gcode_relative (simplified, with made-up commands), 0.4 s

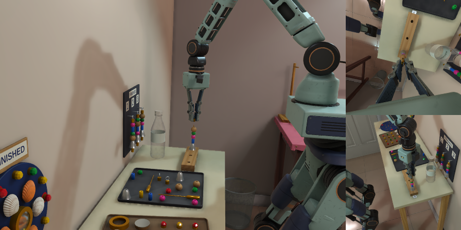R 447 -193 169, 0 0 -100, 86 51 0, 12. Base. Camera 341 1151 499, 14 -96 -24, -99 -15 4

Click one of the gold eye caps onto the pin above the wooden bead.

G91 G1 X-1.6 Y2.7 Z-15.6 A0.0 B0.0 C0.0 S0.0
